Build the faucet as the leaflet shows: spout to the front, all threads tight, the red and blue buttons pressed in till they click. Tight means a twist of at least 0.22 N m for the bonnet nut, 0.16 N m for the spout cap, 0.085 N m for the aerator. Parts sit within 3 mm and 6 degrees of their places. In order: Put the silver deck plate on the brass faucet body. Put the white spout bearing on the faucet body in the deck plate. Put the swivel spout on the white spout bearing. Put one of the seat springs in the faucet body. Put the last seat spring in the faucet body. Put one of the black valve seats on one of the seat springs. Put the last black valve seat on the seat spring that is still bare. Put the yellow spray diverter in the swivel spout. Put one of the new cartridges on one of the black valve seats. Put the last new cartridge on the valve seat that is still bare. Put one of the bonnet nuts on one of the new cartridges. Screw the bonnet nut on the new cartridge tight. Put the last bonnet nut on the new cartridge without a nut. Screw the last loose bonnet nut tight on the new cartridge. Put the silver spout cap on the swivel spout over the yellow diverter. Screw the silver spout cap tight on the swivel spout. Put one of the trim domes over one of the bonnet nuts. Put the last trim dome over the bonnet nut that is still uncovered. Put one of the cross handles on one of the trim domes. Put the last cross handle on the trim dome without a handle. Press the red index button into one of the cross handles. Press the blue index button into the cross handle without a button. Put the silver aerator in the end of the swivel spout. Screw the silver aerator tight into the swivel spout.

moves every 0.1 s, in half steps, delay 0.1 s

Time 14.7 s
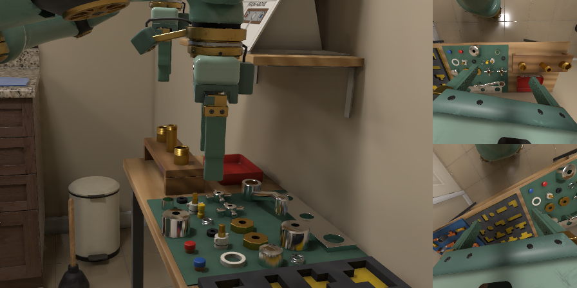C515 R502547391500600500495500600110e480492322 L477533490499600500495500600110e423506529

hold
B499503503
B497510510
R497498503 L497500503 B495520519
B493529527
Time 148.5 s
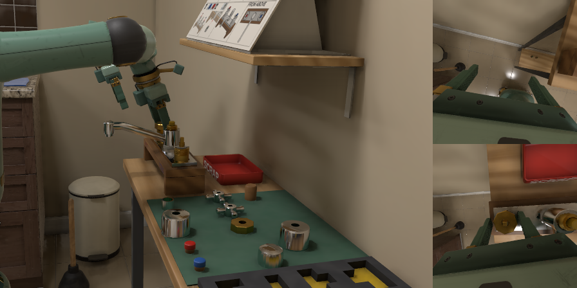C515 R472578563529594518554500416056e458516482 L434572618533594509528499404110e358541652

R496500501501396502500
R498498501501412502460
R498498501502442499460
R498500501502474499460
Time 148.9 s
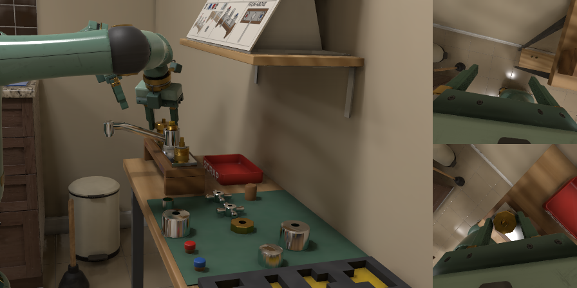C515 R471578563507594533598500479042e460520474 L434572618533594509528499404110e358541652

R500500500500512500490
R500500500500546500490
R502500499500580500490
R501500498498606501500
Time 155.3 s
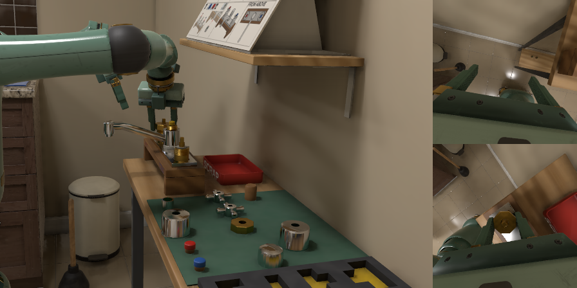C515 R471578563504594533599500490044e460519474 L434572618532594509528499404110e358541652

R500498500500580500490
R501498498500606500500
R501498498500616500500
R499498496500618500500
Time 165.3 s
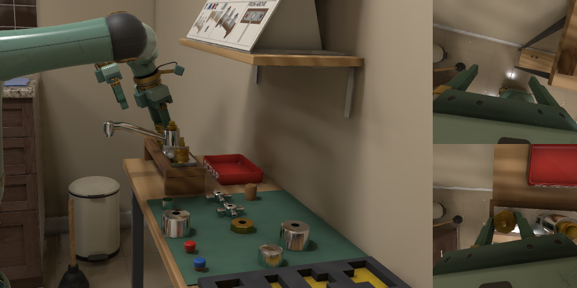C515 R472578563531594515545500411045e457514483 L434572618532594509528499404110e358541652

R496500495500618500500
R496500495500618500500
R494500495498608501500
R494498495498590501514
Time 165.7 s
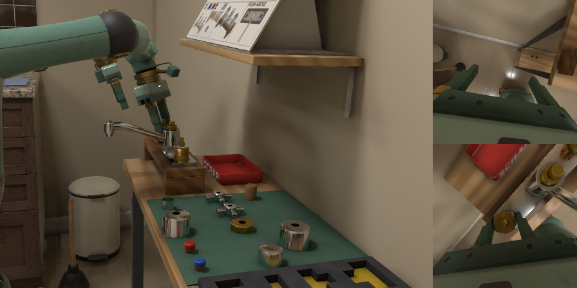C515 R472578562532594490469500405045e450514498 L434572618532594509528499404110e358541652

R495498497500558500511
R498498499500524500500
R499500498500490500500
R500500500499458498500e515500479
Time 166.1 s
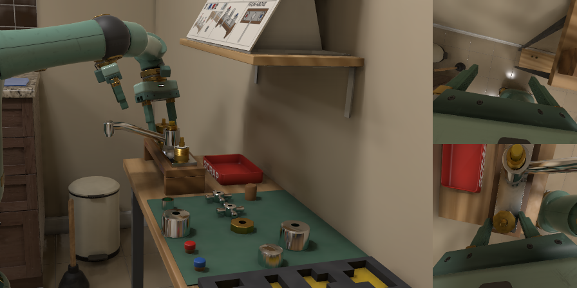C515 R472578561521594474423500436056e446516505 L434572618533594509528499404110e358541652

R502498501499424498500
R501498504500396500500
R501498504502386499500
R501498504502384499500
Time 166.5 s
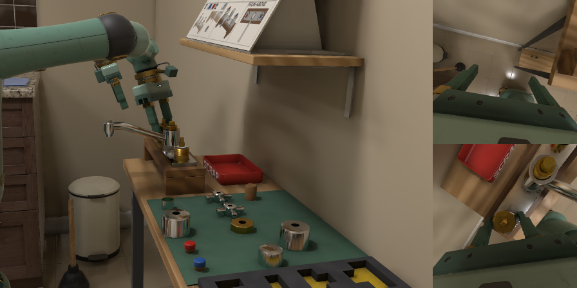C515 R472578562532594488467499406056e451514497 L434572618533594509528499404110e358541652

R499498502500384500500
R497500503501384502500
R497500503501384502500
R497500503502386499500
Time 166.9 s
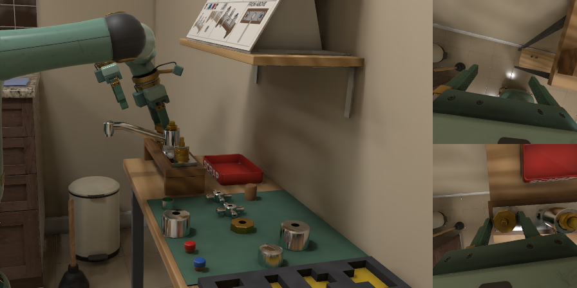C515 R472578563529594518554500416056e458515482 L434572618533594509528499404110e358541652

R496500501502396499500
R496498501501412502460
R496498501501442502460
R496500501502472499460
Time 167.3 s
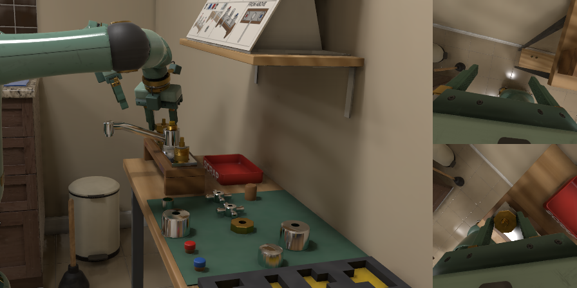C515 R471579563507594533598500478043e460518474 L434572618533594509528499404110e358541652

R498500501500510500490
R498500501500548500490
R499500498500582500490
R499500498499606502500
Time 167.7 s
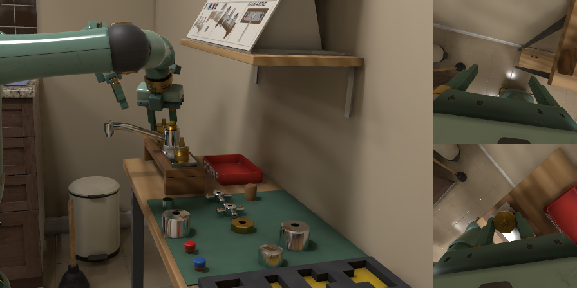C515 R471579563509594533597500474043e460518474 L434572617532594509528499404110e358541652

R501500496499616502500
R499500496500618500500
R501500496500620500500
R499500496498620501500
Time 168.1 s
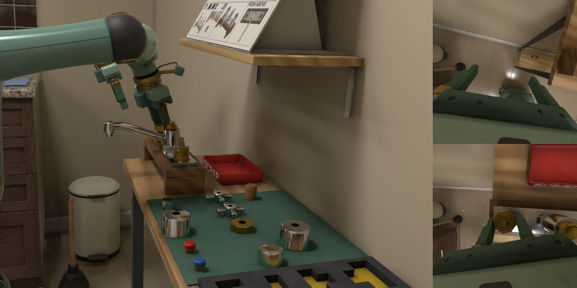C515 R472579563528594519555500416042e457514483 L434572618532594509528499404110e358541652

R498500494498618501500
R498500494498616501500
R496500495498608501500
R496498495498592499500
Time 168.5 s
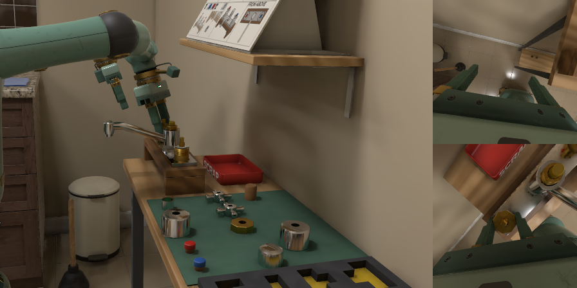C515 R472579562530594486459500409042e450514498 L434572618532594509528499404110e358541652

R497498497498560499500
R497498497500532500500
R497498497500514500500
hold
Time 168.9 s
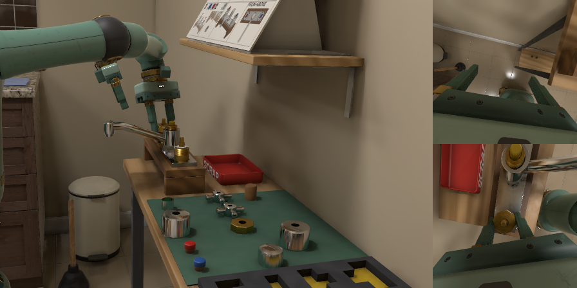C515 R472579561520594473421500439042e446516506 L434572618532594509528499404110e358541652

hold
R499498498498496501514
R499498496498490499500
R501498498499474498500
